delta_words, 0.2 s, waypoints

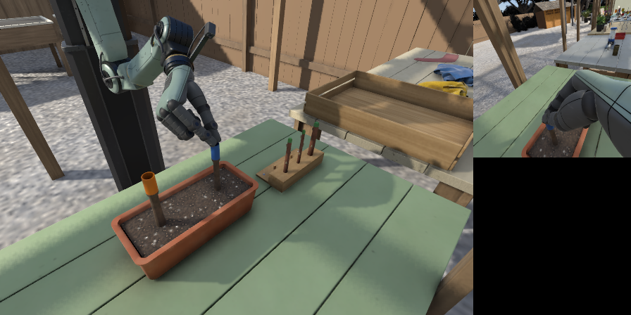R -55 280 442, 60 73 -34, -50 1 -86, 0, tips 24 50 149, 24 63 151, 8 54 76, -14 51 68. Camera 495, 0 60 80, 100 0 0

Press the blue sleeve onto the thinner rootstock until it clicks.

R right 2 up 7 near 1 tipaway 1 tipleft 1t497516494i501483493m500500500r500501499
